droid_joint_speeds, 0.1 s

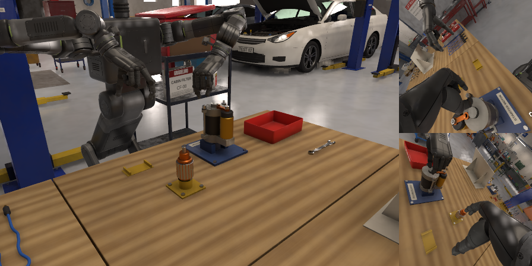R joints 119 74 -105 126 -92 60 -156, 404 -245 1081, 0 0 -100, 86 50 0, 93, tips 15 -7 124, 23 101 125, 6 101 126, -10 40 66, -21 39 60. L joints 104 31 -104 93 127 -53 -46, 441 18 1031, -1 0 -100, 10 99 0, 11, tips 15 -28 124, 15 -65 125, 6 -44 74, -10 -40 66, -21 -39 59. Torso joints 322. Base. Camera 1148 -737 1312, -64 66 -39, 72 69 -2

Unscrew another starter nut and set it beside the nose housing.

[0.00, 0.00, 0.00, 0.00, 0.00, 0.00, 0.01, 0.03, 0.000, 0.000, 0.000, 0.000, 0.000, 0.000, 0.000, 0.000, 0.000, 0.000, 0.000, 0.000, 0.000, 0.000, 0.000, -0.18, -0.18, 0.01, -0.25, -0.06, 0.00, -0.14, 0.88, 0.000, 0.000, 0.000, 0.000, 0.000, 0.000, 0.000, 0.000, 0.000, 0.000, 0.000, 0.000, 0.000, 0.000, 0.000, 0.000, 0.000, 0.000, 0.00]
